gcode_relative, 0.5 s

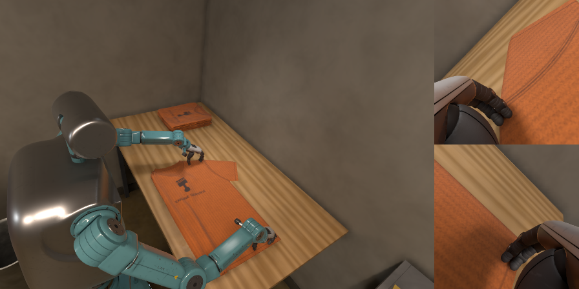R 646 -303 816, 0 0 -100, 100 0 0, 60, tips 15 9 124, 21 84 125, 4 84 125. L 645 310 816, 1 0 -100, -100 0 -1, 60, tips 15 -10 124, 21 -84 126, 4 -84 125. Base. Camera 75 -666 1788, 48 65 -59, 84 -53 10

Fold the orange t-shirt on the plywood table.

T1 G91 G1 X-0.8 Y0.1 Z-3.7 A0.0 B0.0 C0.0 S60.5
T1 M100 (middle) 0.9 0.4 0.9
T2 G91 G1 X-0.1 Y0.2 Z-4.0 A0.0 B0.0 C0.0 S60.7
T2 M100 (index) 0.1 -0.2 0.0
